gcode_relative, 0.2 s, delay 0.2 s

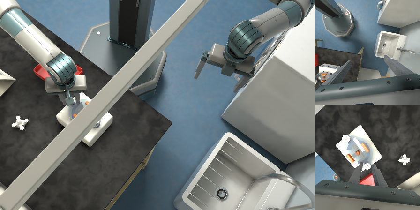R 667 17 128, -1 0 -100, 45 -89 0, 36. L 503 488 335, 1 0 -100, 0 100 0, 128. Camera 1070 331 1282, -40 0 -92, -30 94 13

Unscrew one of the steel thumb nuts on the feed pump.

T1 G91 G1 X0.0 Y0.0 Z0.0 A-0.2 B0.2 C11.0 S14.3
